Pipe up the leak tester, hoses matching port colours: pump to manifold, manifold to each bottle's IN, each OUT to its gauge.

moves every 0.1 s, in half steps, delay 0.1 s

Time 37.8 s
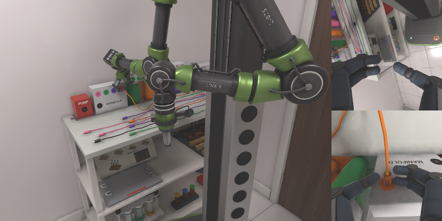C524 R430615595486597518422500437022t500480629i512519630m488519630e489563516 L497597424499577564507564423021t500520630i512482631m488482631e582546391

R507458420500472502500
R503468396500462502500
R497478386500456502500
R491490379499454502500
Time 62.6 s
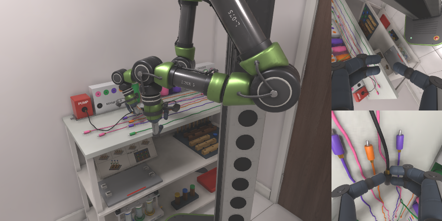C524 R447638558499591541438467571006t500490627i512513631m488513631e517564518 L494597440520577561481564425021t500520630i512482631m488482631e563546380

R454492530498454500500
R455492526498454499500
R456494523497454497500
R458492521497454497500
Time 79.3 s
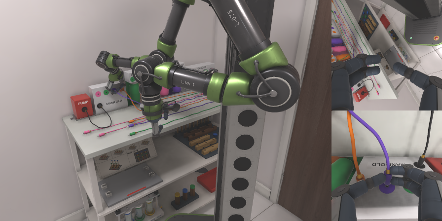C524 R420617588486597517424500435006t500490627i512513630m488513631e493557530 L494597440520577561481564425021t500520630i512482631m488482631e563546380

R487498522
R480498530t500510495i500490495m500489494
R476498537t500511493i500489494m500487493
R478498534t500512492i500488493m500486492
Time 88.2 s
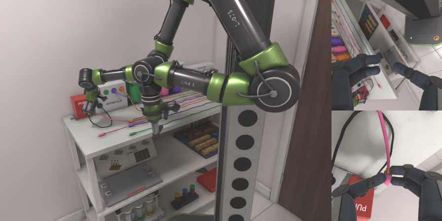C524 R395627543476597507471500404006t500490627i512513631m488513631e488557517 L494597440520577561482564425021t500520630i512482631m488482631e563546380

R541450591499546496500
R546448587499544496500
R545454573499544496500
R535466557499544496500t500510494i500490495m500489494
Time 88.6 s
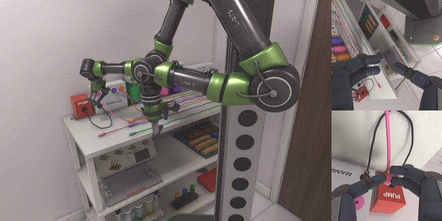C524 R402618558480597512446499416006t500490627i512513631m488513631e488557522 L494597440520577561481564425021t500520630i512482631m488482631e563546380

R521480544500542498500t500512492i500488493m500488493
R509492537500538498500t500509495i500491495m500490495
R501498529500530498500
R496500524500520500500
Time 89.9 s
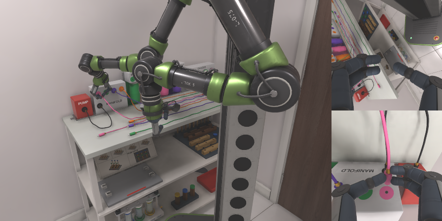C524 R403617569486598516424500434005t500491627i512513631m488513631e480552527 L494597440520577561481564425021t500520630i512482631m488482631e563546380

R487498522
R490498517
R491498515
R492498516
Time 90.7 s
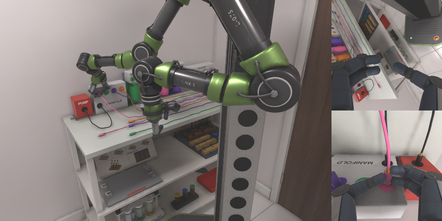C524 R399617575486598516424500435005t500491627i512514631m488513631e474548531 L494597440520577561481564425021t500520630i512482631m488482631e563546380

R478498534t500512492i500486493m500487492
R483498525
R491498513
R499498502
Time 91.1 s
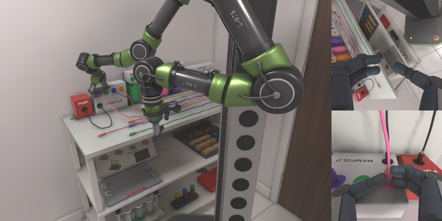C524 R398617577487598516424500435005t500491626i512514631m488513631e472547532 L495597439520577561481564426021t500520630i512482631m488482631e563546380

R501498496
R504498493
hold
hold
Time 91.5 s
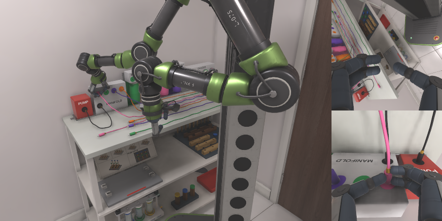C524 R398617576486598517424500435005t500491626i512513631m488513631e475548531 L494597440520577561481564425021t500520630i512482631m488482631e563546381

hold
R503498497t500509495i500490494m500489494
hold
Rt500508496i500491495m500490495
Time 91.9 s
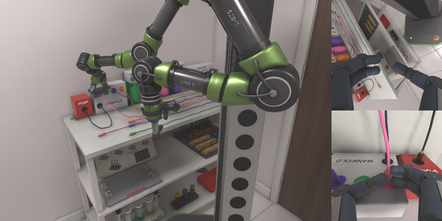C524 R398617576486598516424500435005t500491626i512513631m488513631e474548531 L494597440520577561481564425021t500520630i512482631m488482631e563546380

Rt500501499i500497497m500496497
Rt500492502i500503499m500503499
Rt500490503i500505500m500505500
Rt500489503i500506500m500506500
Rt500493502i500504500
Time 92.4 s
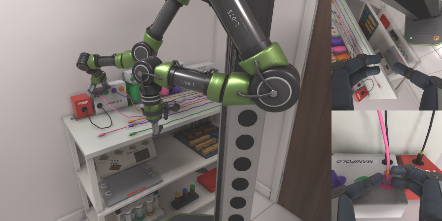C524 R398617576486598516424500435018t500482629i512517631m488517631e475548531 L494597440520577561481564425021t500520630i512482631m488482631e563546380

Rt500498501m500502500
hold
R505490497500498500500t500501500
R508476490500494500500
R515466484500484500500
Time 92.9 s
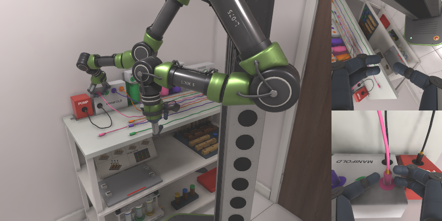C524 R398616576486598516424500435022t500480630i512519630m488519631e476549530 L494597440520577561482564425021t500520630i512482631m488482631e563546380

R519466479500474500500
R523474478500464502500
R525484477500458502500
R528496479499456502500
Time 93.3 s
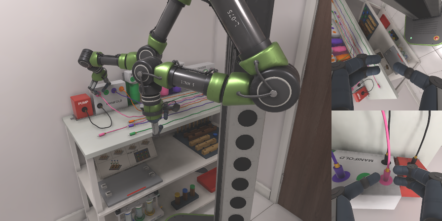C524 R401611572483598514436500423022t500480630i512519630m488519631e484554527 L494597440520577561481564425021t500520630i512482631m488482631e563546380

R530504480499454502500
R534510479499454502500
R538516478499454502500
R546520476499454502500
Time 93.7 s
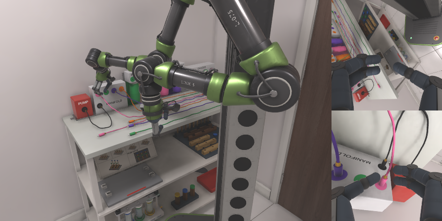C524 R406612568479597507460498408022t500480630i512519630m488519631e496559524 L494597440520577561481564425021t500520630i512482631m488482631e563546380

R553526474499454504500
R565534470499454504500
R578540464499454504500
R591544459499454504500
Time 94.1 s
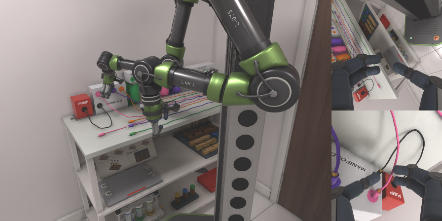C524 R416617563476597500488497401022t500480630i512519630m488519631e512563519 L494597440520577561481564425021t500520630i512482631m488482631e563546380

R603546456497454505500
R602546454497456505500
R594544456499456504500
R581542461499454502500
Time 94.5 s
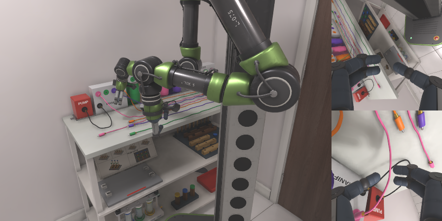C524 R433625555475596492516496401022t500480630i512519630m488519631e533563512 L494597440520577561481564425021t500520630i512482631m488482631e563546380

R568540465499454502500
R551540473500456502500
R538542478500460502500
R525540486500468502500
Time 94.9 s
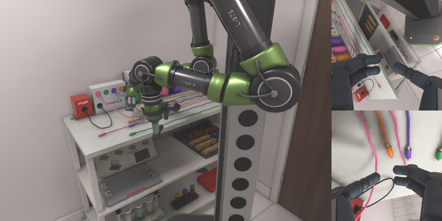C524 R444632549477596485542496409022t500480630i512519630m488519631e543562507 L494597440520577561481564425021t500520630i512482631m488482631e563546380

R515534492500476502500
R507524496500486502500
R502512500
R500504500500498500500
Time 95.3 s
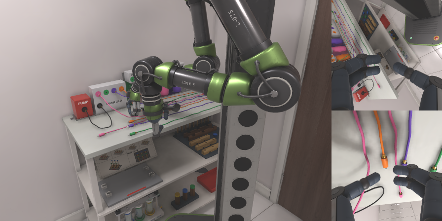C524 R447638548478596482554497416022t500480630i512519630m488519631e544561506 L494597440520577561481564425021t500520630i512482631m488482631e563546380

hold
hold
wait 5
R499512502
R499526504500498500500
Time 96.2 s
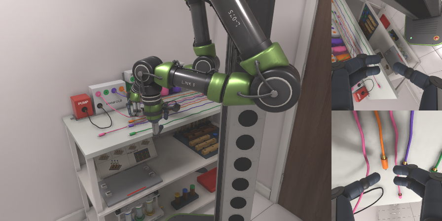C524 R447638548478596482555497416022t500480630i512519630m488519631e543562506 L494597440520577561481564425021t500520630i512482631m488482631e563546380

R499538506
R501540506
R501536504
R500528502
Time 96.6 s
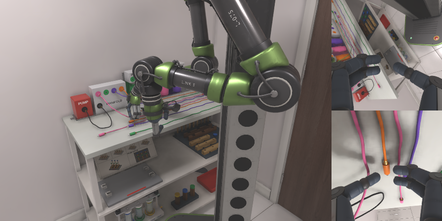C524 R447644549479596482555497417022t500480630i512519630m488519631e541562507 L494597440520577561481564425021t500520630i512482631m488482631e563546380

R500522500
R500518500
R500512500
R502506500
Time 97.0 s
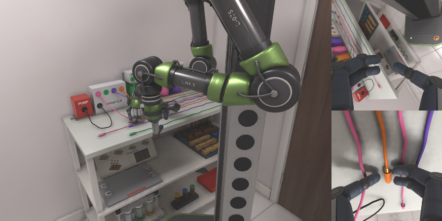C524 R447648549479596482555497417022t500480630i512519630m488519631e539562508 L494597440520577561481564425021t500520630i512482631m488482631e563546380

Ri500499501
hold
hold
Rt500505500i500495501m500495500
Ri500495500
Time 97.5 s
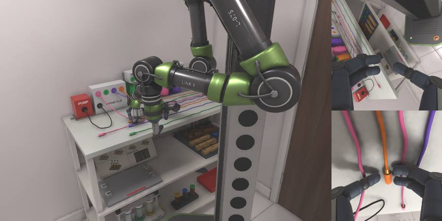C524 R447648549479596482555497417020t500481630i512519630m488518631e540562508 L494597440520577561481564425021t500520630i512482631m488482631e563546380

Rt500505500m500495500
R500502500t500505500i500495500m500495500
Rt500505500i500495500m500495500
Rt500501500m500499500
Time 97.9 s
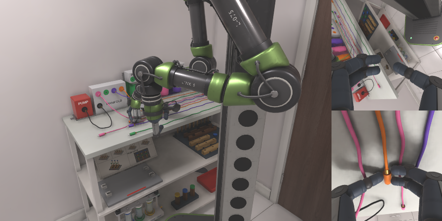C524 R447648549479596482555497417009t500487630i512514630m488513631e540562508 L494597440520577561481564425021t500520630i512482631m488482631e563546380

Ri500495500
Rt500507496i500496498m500494497
Rt500513491i500492495m500489494
Rt500518488i500488493m500486492
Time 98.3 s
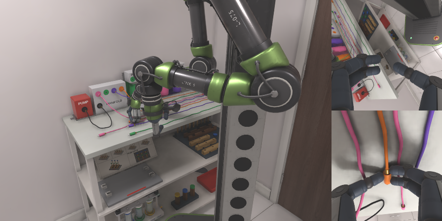C524 R447649549479596482555497417007t500489629i512513630m488513631e540562508 L494597440520577561481564425021t500520630i512482631m488482631e563546380

Rt500516489
Rt500514491
hold
hold
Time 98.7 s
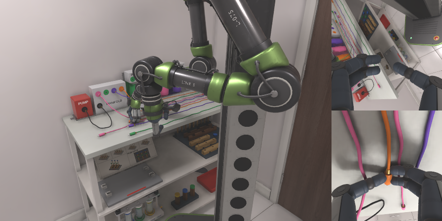C524 R447649549479596482555497417005t500491627i512513630m488513631e540562508 L494597440520577561481564425021t500520630i512482631m488482631e563546380

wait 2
R500492500
R500474502500502500500
R501444504500510500500
R502414510500520498500
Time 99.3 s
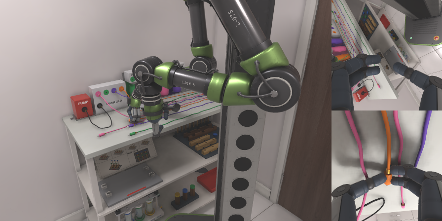C524 R447645549478596482554497416005t500491627i512513631m488513632e541562507 L494597440520577561481564425021t500520630i512482631m488482631e563546380

R505396519500532498500
R510394531500540498500
R518404541500544498500
R525414552499546496500
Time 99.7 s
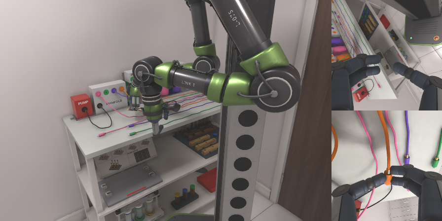C524 R448627554476596487534496406005t500491627i512513631m488513632e544561506 L494597440520577561481564425021t500520630i512482631m488482631e563546380

R534428564499548496500
R543436576501548498500
R554446586503548497500
R565454595503548497500
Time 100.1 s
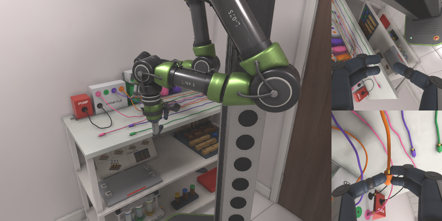C524 R455615567474596494506496400005t500491627i512513631m488513632e542561504 L494597440520577561481564425021t500520630i512482631m488482631e563546380

R572462602503548495500
R577468605503546495500
R580474606503546495500
R578478608503546495500
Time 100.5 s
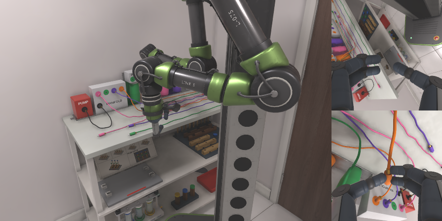C524 R468608585476597503477497403005t500491627i512513631m488513632e536562503 L494597440520577561481564425021t500520630i512482631m488482631e563546380

R576482609503546495500
R571482606503548495500
R564486602501548496500
R557488597501548498500
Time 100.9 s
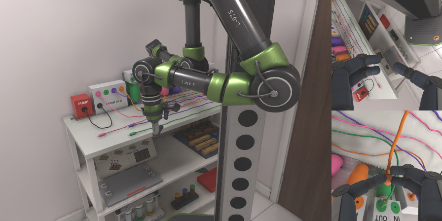C524 R481605604479597510450498414005t500491627i512513631m488513632e528564510 L494597440520577561481564425021t500520630i512482631m488482631e563546380

R545492590501546498500
R530496579501542498500
R515500562501534498500
R503502545501526498500
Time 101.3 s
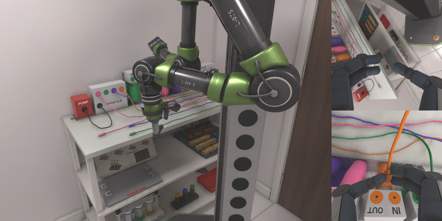C524 R487605619484597515429499429005t500491627i512513631m488513632e522564521 L494597440520577561481564425021t500520630i512482631m488482631e563546380

R498502525501516498500
hold
hold
R500498498
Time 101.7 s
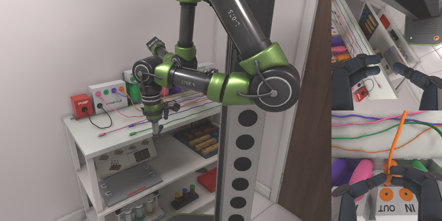C524 R487605622486598517424500435005t500491627i512513631m488513632e520563525 L494597440520577561481564425021t500520630i512482631m488482631e563546380

hold
hold
R492498510
R487498522500502500500
R480498530
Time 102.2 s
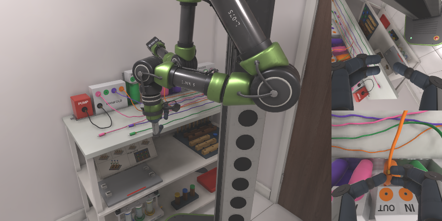C524 R487605623486598517424500435005t500491627i512513631m488513632e519563527 L494597440520577561481564425021t500520630i512482631m488482631e563546380

R480500530
R483500525
R488498519
R491498515500500500500
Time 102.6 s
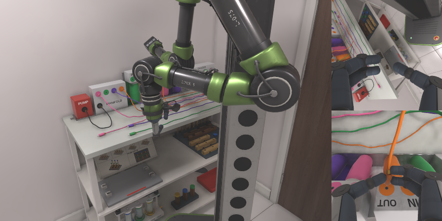C524 R483605628486598517424500435005t500491627i512513631m488513632e516562532 L494597440520577561481564425021t500520630i512482631m488482631e563546380

R491498515
R490498517
R485498522
R479496532
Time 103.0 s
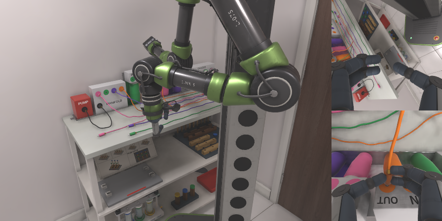C524 R482605630486598516424500435005t500491626i512514631m488513632e515561534 L494597440520577561481564425021t500520630i512482631m488482631e563546380

R476498537
R476498537
R482498527
R489498515
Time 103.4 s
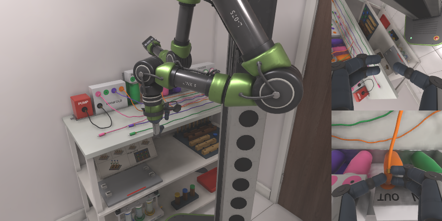C524 R481605632487598516424500435005t500491626i512514631m488513632e513561537 L495597439520577561481564426021t500520630i512482631m488482631e563546380

R497498503
R501498498
R503498495
R501498496
